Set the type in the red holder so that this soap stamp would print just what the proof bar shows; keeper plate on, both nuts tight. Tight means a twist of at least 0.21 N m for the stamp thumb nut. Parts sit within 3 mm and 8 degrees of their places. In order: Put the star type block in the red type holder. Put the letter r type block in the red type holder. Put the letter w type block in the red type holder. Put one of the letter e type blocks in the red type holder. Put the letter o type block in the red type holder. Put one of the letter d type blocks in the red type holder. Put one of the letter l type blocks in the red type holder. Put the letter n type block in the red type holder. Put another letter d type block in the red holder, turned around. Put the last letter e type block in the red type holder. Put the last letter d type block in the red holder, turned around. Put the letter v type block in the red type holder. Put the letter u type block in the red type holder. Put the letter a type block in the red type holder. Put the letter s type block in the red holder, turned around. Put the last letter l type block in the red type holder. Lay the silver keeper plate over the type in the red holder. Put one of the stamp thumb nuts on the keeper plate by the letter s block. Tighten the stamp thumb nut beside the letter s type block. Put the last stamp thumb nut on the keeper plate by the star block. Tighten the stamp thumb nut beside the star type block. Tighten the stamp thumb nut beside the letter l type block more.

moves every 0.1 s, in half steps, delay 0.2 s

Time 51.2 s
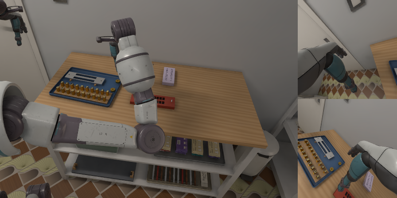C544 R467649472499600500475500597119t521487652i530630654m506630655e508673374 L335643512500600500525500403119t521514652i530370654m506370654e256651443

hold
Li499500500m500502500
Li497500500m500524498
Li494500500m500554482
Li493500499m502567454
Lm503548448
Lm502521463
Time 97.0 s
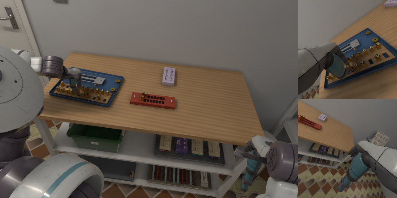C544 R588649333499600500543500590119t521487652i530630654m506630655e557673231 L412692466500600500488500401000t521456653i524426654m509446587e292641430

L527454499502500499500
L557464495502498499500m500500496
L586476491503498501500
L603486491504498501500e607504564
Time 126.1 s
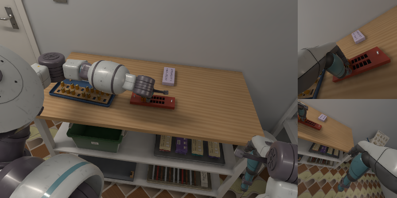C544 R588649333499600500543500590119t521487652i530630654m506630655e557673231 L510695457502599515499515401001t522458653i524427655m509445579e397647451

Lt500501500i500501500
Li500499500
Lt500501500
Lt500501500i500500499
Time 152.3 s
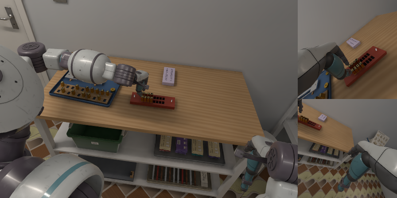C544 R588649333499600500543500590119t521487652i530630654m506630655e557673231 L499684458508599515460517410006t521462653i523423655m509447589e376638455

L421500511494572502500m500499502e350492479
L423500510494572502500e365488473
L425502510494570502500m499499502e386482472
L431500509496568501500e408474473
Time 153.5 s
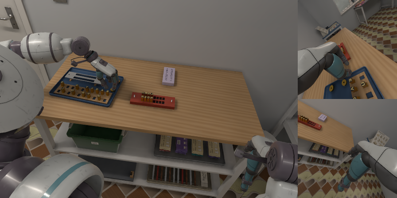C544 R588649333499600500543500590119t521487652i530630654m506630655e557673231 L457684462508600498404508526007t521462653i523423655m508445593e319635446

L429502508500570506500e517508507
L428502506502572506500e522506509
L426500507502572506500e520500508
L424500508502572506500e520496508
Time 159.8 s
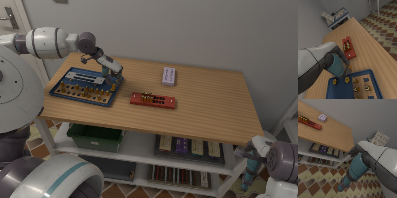C544 R588649333499600500543500590119t521487652i530630654m506630655e557673231 L464681467498600499400498492000t521456653i525425655m509445578e327626449

L582502499502426499500e597498523
L589500498502424499500e614484521
L590500498504424501500
L594502496504424501500
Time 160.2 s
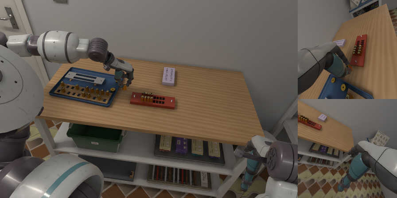C544 R588649333499600500543500590119t521487652i530630654m506630655e557673231 L480681466499600498416498445000t522456653i525425655m509445578e342625453

L601502496504424501500e662492502
L601504496503428501500e671490491
L599504497503434503500e663492481
L588508497503446503500e644502475
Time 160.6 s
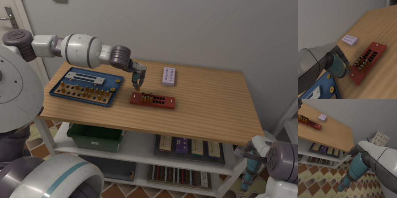C544 R588649333499600500543500590119t521487652i530630654m506630655e557673231 L498681466501600498456499410000t522456653i525425655m509445578e370624456

L575512497503462501500e618504473
L552516498503476501500
L527518499
L510516499
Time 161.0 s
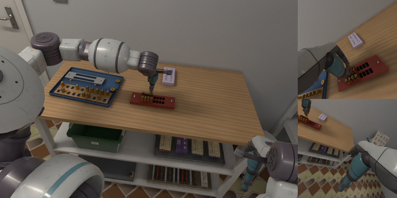C544 R588649333499600500543500590119t521487652i530630654m506630655e557673231 L516683465500600499493499400000t522456653i525425655m509445578e398623451

L503508501
hold
Lt504485495
hold
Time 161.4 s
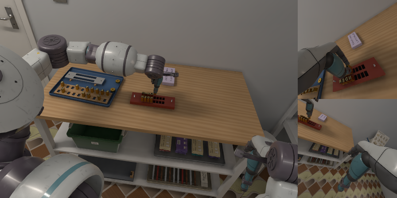C544 R588649333499600500543500590119t521487652i530630654m506630655e557673231 L520686465500600499498499400000t522456653i525425655m509445578e404625449

L500502500502500499500
L498506501504498499500
L496510501506498498500
L498512501
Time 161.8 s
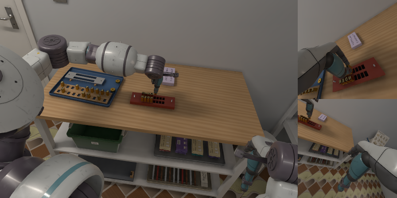C544 R588649333499600500543500590119t521487652i530630654m506630655e557673231 L520686465500600500498500400000t523456653i525425655m509445578e404625450

L498512501
L500510500
L500510500
L500510500
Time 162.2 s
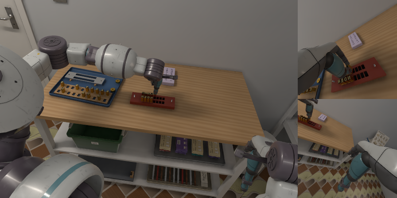C544 R588649333499600500543500590119t521487652i530630654m506630655e557673231 L520688465501600502499502400000t523456653i525425655m509445578e404626450

L500510500
L500510500
L500512500
L500512500
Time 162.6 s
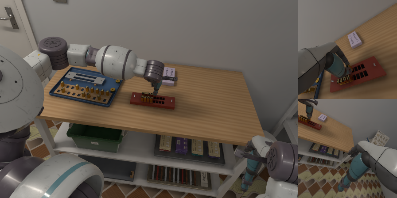C544 R588649333499600500543500590119t521487652i530630654m506630655e557673231 L520690465501600503499503400000t523456653i525425655m509445578e404627450

L500512500
L500510500
L500510500
L500510500500498500500
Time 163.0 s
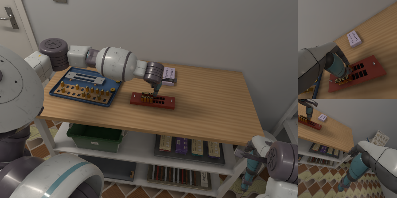C544 R588649333499600500543500590119t521487652i530630654m506630655e557673231 L520692465501600502498502400000t523456653i525425655m509445578e404629450

L500510500e502500499
L500510500e502498499
L500506500
L500504500
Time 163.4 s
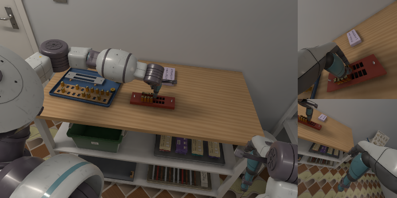C544 R588649333499600500543500590119t521487652i530630654m506630655e557673231 L520695465501600502499502400000t523456653i525425655m509445578e404630450

hold
hold
Lt501492498i501509497
Lt500499500i500501500
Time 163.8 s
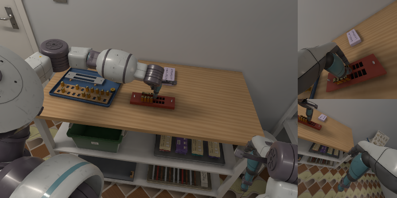C544 R588649333499600500543500590119t521487652i530630654m506630655e557673231 L520695465501600503499503400000t523456653i525425654m509445578e404630450

Lt500501500i500499500
hold
Lt500500499i500499500
Li500499500
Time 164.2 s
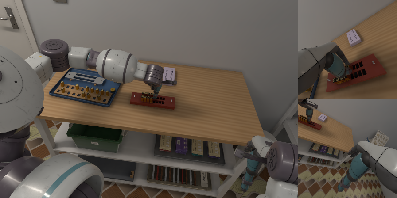C544 R588649333499600500543500590119t521487652i530630654m506630655e557673231 L520695465501600502499502400003t523458653i525424655m509445578e404630450

L500498500
L500492500
L500482500t501500500
L500474500
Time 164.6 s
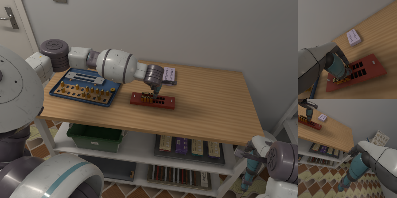C544 R588649333499600500543500590119t521487652i530630654m506630655e557673231 L520696465501600502499502400004t523458652i525423655m509445578e404630450

L494468500
L483468500t500502501m500501503
L461472503498502501500t498503501i499500500m500500507e460482512
L432480505498504501500m500502509e430482518
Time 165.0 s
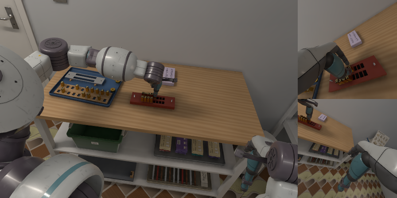C544 R588649333499600500543500590119t521487652i530630654m506630655e557673231 L519691465501600503499503400004t524458652i525423655m509445578e404628450

L407488507498504501500m500501509e402486522
L390494507498506501500t499501500m499500506e387490521
L384500507498506501500m499499504e379496517
L384500507498506501500m500499503e377500512
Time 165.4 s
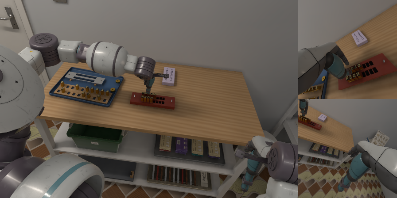C544 R588649333499600500543500590119t521487652i530630654m506630655e557673231 L507686466501600502497502400006t522461653i524423655m509447588e391625453

L384500507498506501500e379502505
L384502507497508503500e379498498
L384502507e378500492
L384506507496506501500e380504485
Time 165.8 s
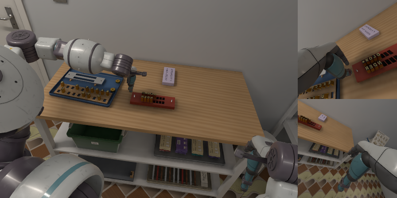C544 R588649333499600500543500590119t521487652i530630654m506630655e557673231 L484686468501600502493502400007t522461653i524423655m509446592e366624456

L394514506498506501500e385510481
L413522505e410510481
L442524504
L471528502
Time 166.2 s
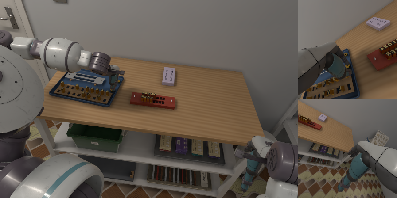C544 R588649333499600500543500590119t521487652i530630654m506630655e557673231 L460688469501600501488501401007t521461653i524423655m509446593e341625453

L492524501
hold
hold
hold
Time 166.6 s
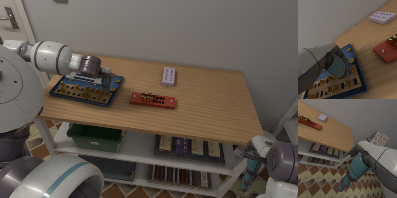C544 R588649333499600500543500590119t521487652i530630654m506630655e557673231 L453693470500600500487500401007t521461653i524423655m509446593e333628451

hold
L500508500t500503500i499497500
L500518500t500504500i499496500
L499524498
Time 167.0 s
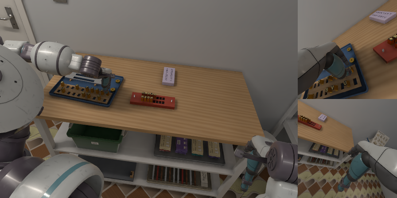C544 R588649333499600500543500590119t521487652i530630654m506630655e557673231 L453693470500600500488500401007t521461653i524423655m509446593e333628451

L500522500
L500514500
hold
hold
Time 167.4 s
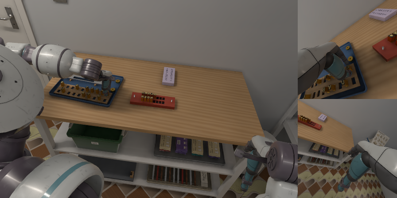C544 R588649333499600500543500590119t521487652i530630654m506630655e557673231 L452697470500600500488500401013t521465653i523419655m509445593e333630451

Lt500497500i500501500
Lt500494500i500505500
Lt500494500
Lt500495500i501505500
Lt500495500i501505500
Lt500495500i501505500
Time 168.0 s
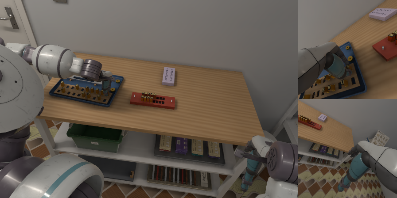C544 R588649333499600500543500590119t521487652i530630654m506630655e557673231 L452698470500600500488500401006t521461653i523422655m509445593e333631451

Lt500497499i500503499
L500496500t501491497i501509497m500500497
L500490500t501485494i502515494m500501496
L500480500t502483494i503516494e500484500
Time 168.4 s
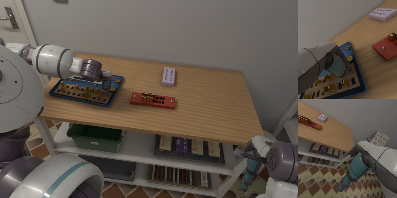C544 R588649333499600500543500590119t521487652i530630654m506630655e557673231 L452697470500600500488500401002t521458654i524425655m509445593e333630451

L499474498t502483494i503517494m500500496
L499468498t502483495m500500496
L500462500m500500496
L504456501m500500496
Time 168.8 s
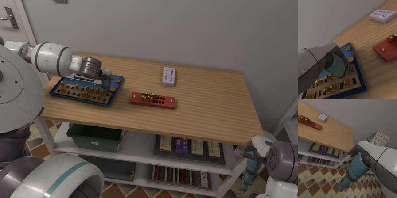C544 R588649333499600500543500590119t521487652i530630654m506630655e557673231 L452694470500600500488500401000t521457653i524426654m509446588e333628451

L514454497e511474502
L538460493503498501500m500500496e544476510
L566466487e574480516
L589482481504496501500m500499497e594490520
